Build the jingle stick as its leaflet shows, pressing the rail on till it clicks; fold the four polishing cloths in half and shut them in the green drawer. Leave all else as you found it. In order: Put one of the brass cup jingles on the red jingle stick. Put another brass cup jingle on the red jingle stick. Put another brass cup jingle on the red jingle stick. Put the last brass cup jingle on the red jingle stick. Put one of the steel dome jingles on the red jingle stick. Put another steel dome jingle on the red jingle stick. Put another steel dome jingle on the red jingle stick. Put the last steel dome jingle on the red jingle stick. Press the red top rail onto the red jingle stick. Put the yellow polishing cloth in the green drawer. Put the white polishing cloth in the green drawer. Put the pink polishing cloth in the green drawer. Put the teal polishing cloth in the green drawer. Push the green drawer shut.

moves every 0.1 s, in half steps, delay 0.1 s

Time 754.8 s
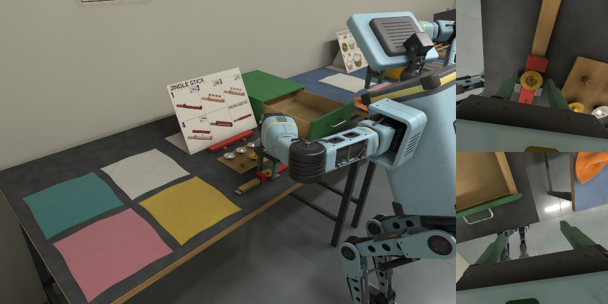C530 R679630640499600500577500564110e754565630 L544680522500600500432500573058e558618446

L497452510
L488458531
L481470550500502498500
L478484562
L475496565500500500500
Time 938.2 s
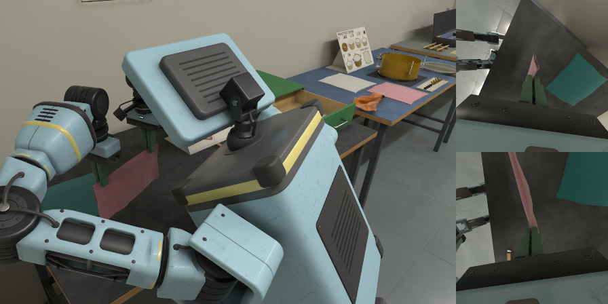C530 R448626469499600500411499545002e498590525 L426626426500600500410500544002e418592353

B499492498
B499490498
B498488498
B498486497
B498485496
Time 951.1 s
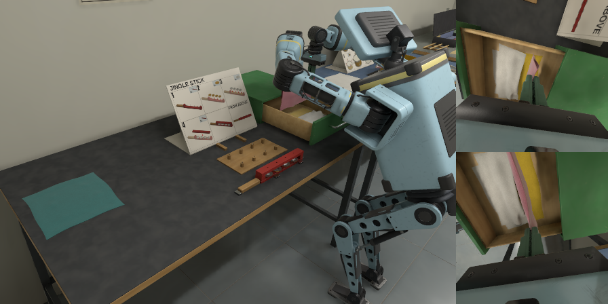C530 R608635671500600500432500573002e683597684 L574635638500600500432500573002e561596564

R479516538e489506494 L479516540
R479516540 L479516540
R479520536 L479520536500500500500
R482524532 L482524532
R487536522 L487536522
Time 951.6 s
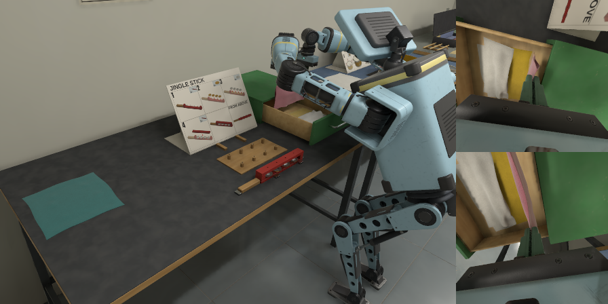C530 R603640681500600500432500573002e679600683 L569640648500600499432500573002e565600572

R492540515 L492540515
R495538505 L495536507
R500532502 L498530502e496510499
R500522500 L500522500e496506497
R500514498 L502516498e496506497
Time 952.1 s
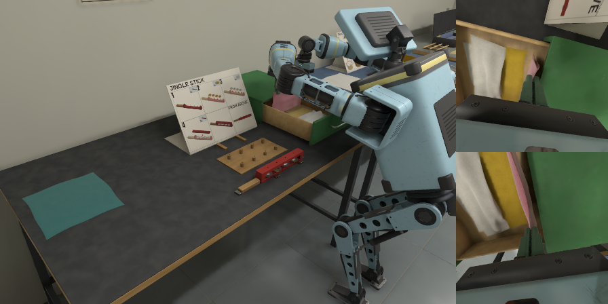C530 R602649683499600500432499573002e679604684 L567649650500600500432500573002e565604573

R504518497 L504520497e495508493
R507520493 L507520493
R512518487 L512518487
R516514484502500502500 L514514484502500500500
R516516482503500504500 L516516482505500505500
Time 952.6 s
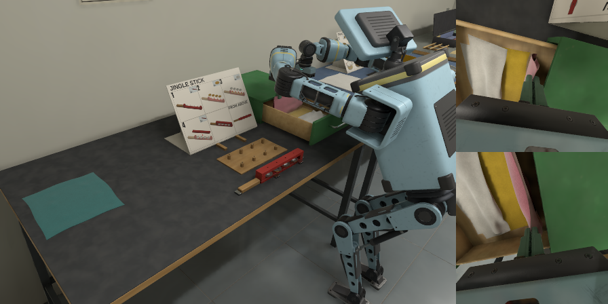C530 R604654680499600501432498573002e682607686 L570654647500600500432499573002e563606570

R519518480505500505500 L519518480507500507500
R519518480507500505500 L519520480507500507500
R518518482507500507500 L517522480507500507500
R517522480507500507500 L519522480507500505500
R517522480507500507500e521500509 L517522480507500507500
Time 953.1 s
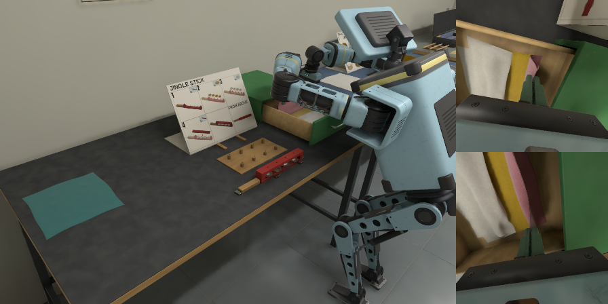C530 R609658676493600507432491573002e687609689 L574659642493600507432490573002e559608565

R519522480507500507500 L516522482507500507500
R519524480507500509500 L518524482507500507500
R519526480507500507500 L519528480507500507500
R516522482507500507500 L518522482507500507500
R516522482509500507500 L517522480507500507500
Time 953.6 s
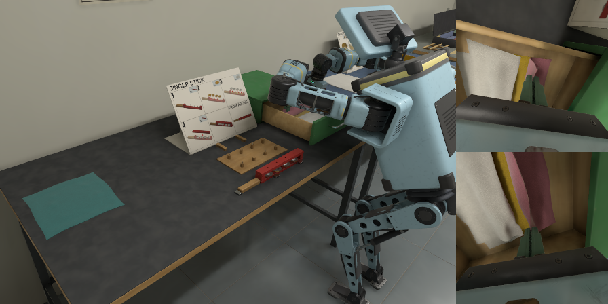C530 R614666670486598515433480571002e693611691 L580666637486598515433480571002e555610558

R518522482509500507500 L517522480507500507500
R517522480507500507500 L516522482507500507500
R516522482507500507500 L516522482507500507500
R516520484507502507500 L516522482507500507500
R516518484505502507500 L516520484507500505500
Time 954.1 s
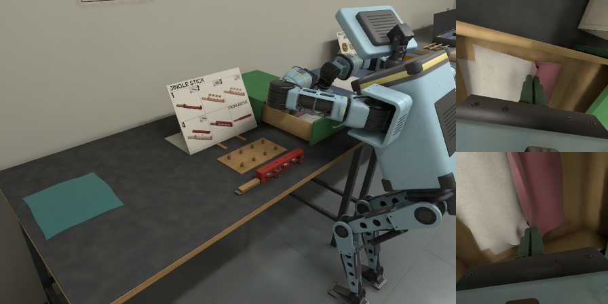C530 R618671665480596522434470570002e695613692 L584671632480596521435471570002e554612555

R514516484505500505500 L514516486505500505500e497500494
R512514487503500504500e500502500 L512514487503502504500
R509510489502500502500e500496500 L509510491
R507506493 L505508493
R503504496 L503504496
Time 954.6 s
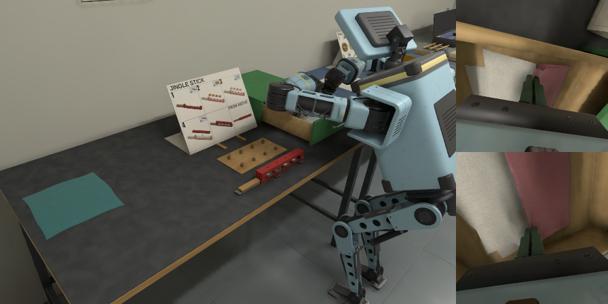C530 R622675661476594525436466569002e697614693 L587675629477594525436466569002e553614554

hold
R500500500
hold
R500500500500500500518 L500500500500498500518
R500500500
hold
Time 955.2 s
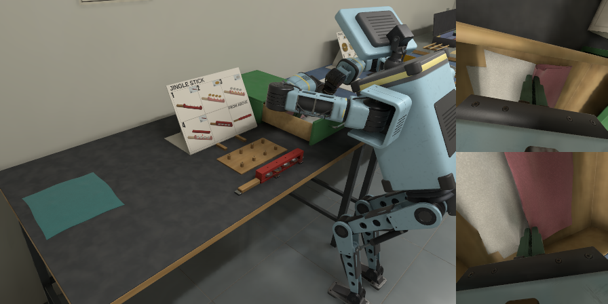C530 R622675661476594525436466569017e697615693 L587676628477594525436466569016e553614554

hold
R500498500 L502498498
R505492495502500500500 L504492497
R509482491 L507482493
R509468489497498496500 L509466491497500496500
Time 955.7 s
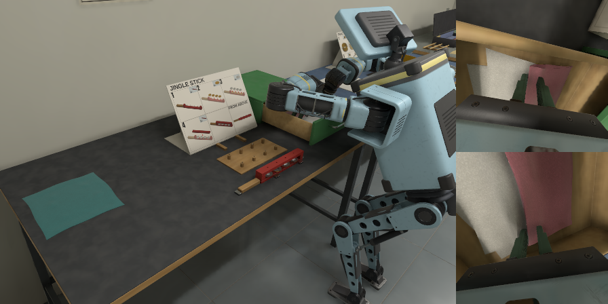C530 R622674661476594526436465568020e697614693 L588675628477594525436466569020e553613554

R509454491489500491500 L509452489491500491500
R505440495484500486500 L505440495486500486500
R502432498482500482528 L500432498480500483528
R500430500481500479500 L502428500478500481500
R500430498479498479500e492486497 L502428500479500479500e511464511
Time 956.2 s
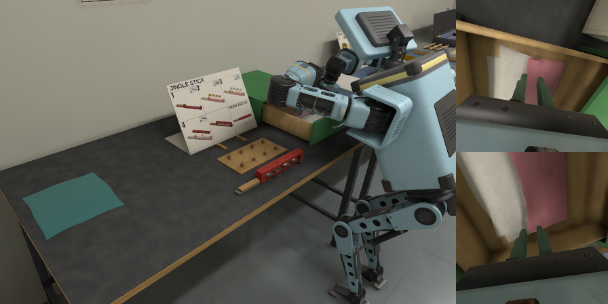C530 R624661659486598515433479571024e697608692 L589661626486598515433480571027e554607554

R504430497482500484500e491466491 L504430497482500482500e507474507
R507432495486500486500e493458489 L507430495486500486500e509468507
R505440493 L507440493
R505452495498500498500 L505452495
R504468497 L505470495
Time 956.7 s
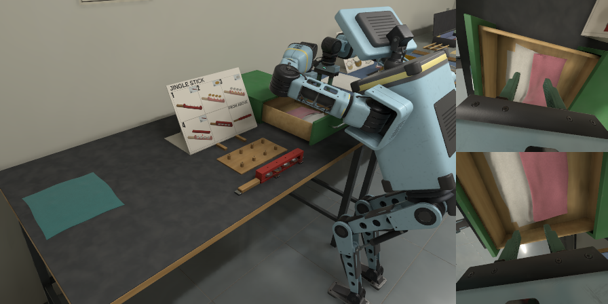C530 R625642657499600501431499573048e694599690 L591642625500600500431500573048e557598556

R502478498 L502478498
R502490500 L500490498
hold
R500500500 L500500500
hold
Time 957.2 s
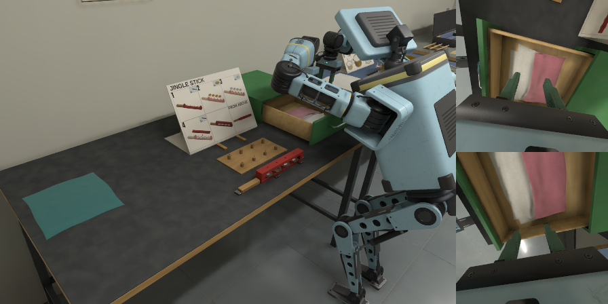C530 R626637657500600501432499573048e694597690 L591637624500600500431500573048e557596556

hold
B500503500
B500507500
B500513500
B500518500
B500522500
B500526500
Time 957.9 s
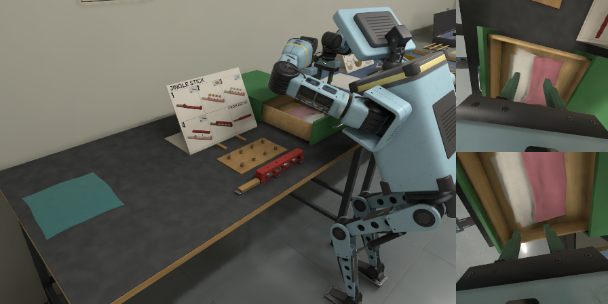C530 R621637653499600501432499573048e689597684 L587637620500600500431499573048e552596551

B500530500
B500532500
B500534500
B500536499
B500536499
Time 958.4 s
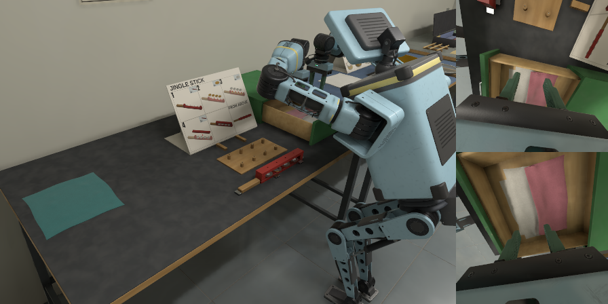C530 R609637640499600501432499573048e676597672 L574637608500600500431499573048e539596539

B500536500
B500535500
B500534500
B500531500
B500528500
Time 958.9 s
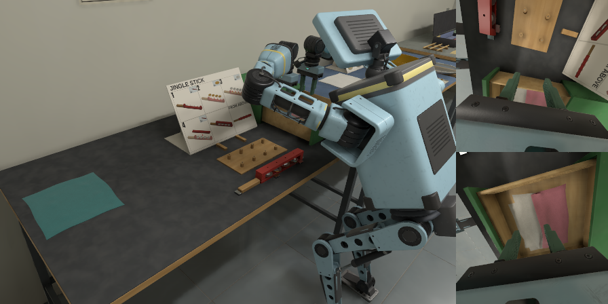C530 R595637627500600501432499573048e663597658 L561637594500600500431499573048e525596525

B500524500
B500520500
B500515500
B500510500
B500505500
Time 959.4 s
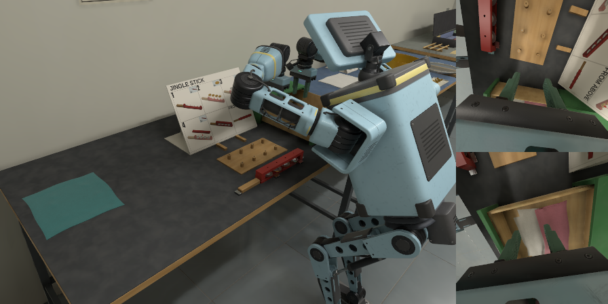C530 R587637619500600501432499573048e656597651 L552637586500600500431499573048e518596518

hold
B501502500
B502505501
B502508502
B503510503
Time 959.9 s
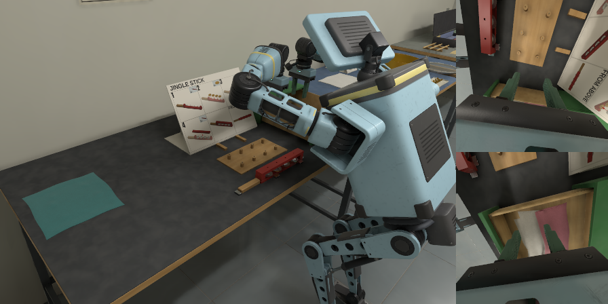C530 R585637618499600501432499573048e653597650 L551637585500600500431499573048e516596517

B504512504
B505514504
B505516504
B506518505
B506521506
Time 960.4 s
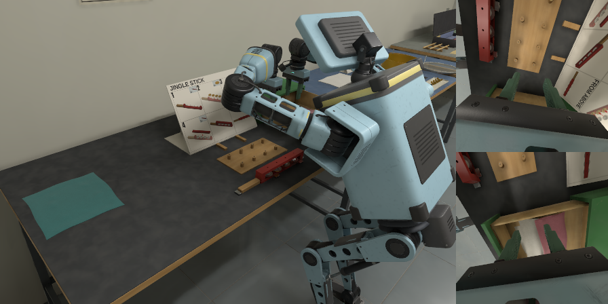C530 R577637613499600501430499572048e644597646 L543637580500600500430500572048e509596511

B507523506
B508524507
B509526508
B509528508
B509529508
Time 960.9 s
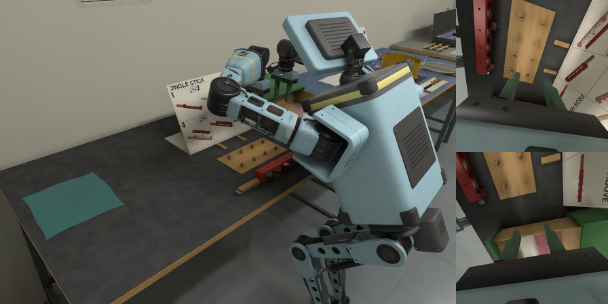C530 R562637605499600501428499570048e627597640 L529637571500600500428499570048e496596500

B510531509
B510532509
B511534509
B511535510
B512536510
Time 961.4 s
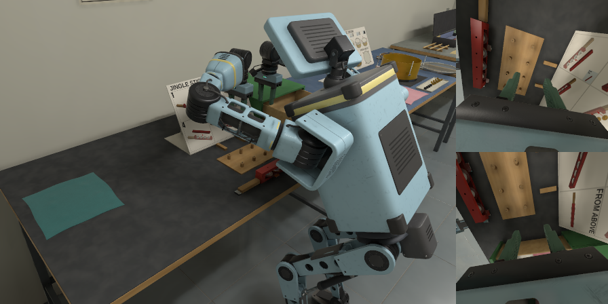C530 R542637593499600501426499567048e606597630 L510637558500600500426499567048e480596486

B512537511
B512538511
B512539511
B512539511
B513539511
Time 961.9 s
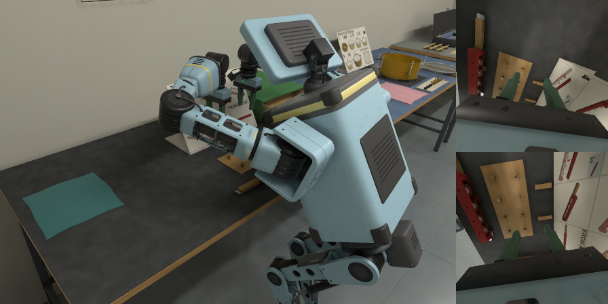C530 R522637580499600501424499565048e586597620 L491637544500600500424499564048e465596472

B513540511
B513540511
B512540511
B512540511
B513539511
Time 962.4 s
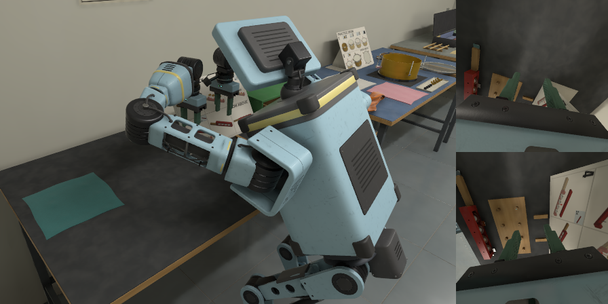C530 R496637562499600501421499561048e557597604 L468637525500600500421500561048e443596450

B513539511
B512539511
B512538511
B512537511
B512536510
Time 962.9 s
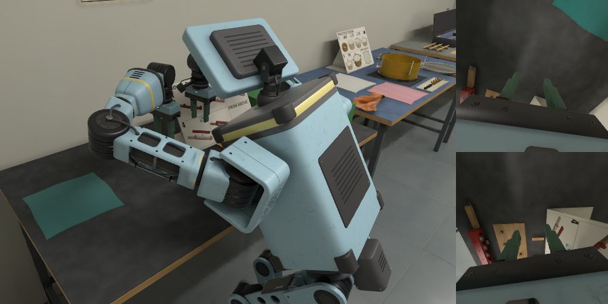C530 R477637547499600501418499558048e538597593 L449637508500600500418500558048e430596435

B511535510
B510534510
B510532509
B510531508
B510530508
